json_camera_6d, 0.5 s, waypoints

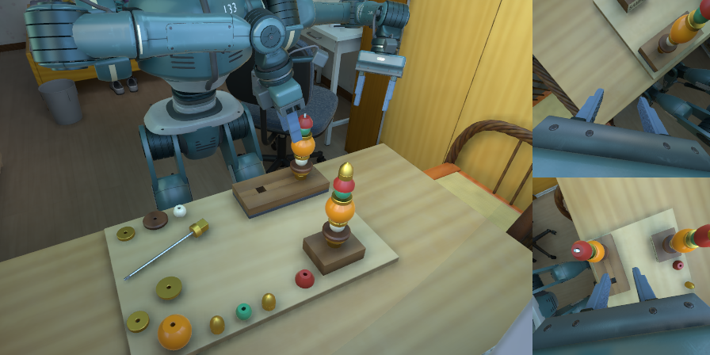R 51 -97 753, 26 70 66, 34 58 -74, 39. L 265 -187 940, -17 95 26, -91 -25 32, 60. Base. Camera 1404, 0 -79 -62
{"right": {"position": [0.051, -0.097, 0.753], "rotation": [0.903, -0.422, 0.085, 0.340, 0.577, -0.742], "gripper": 0.039}, "left": {"position": [0.265, -0.187, 0.940], "rotation": [-0.372, 0.180, -0.911, -0.912, -0.254, 0.323], "gripper": 0.060}, "base": [0.000, 0.000, 0.000]}

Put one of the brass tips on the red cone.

{"right": {"position": [0.010, 0.069, 0.658], "rotation": [0.868, -0.382, 0.318, 0.488, 0.535, -0.689], "gripper": 0.039}, "left": {"position": [0.266, -0.187, 0.940], "rotation": [-0.372, 0.180, -0.911, -0.912, -0.254, 0.322], "gripper": 0.060}, "base": [0.000, 0.000, 0.000]}
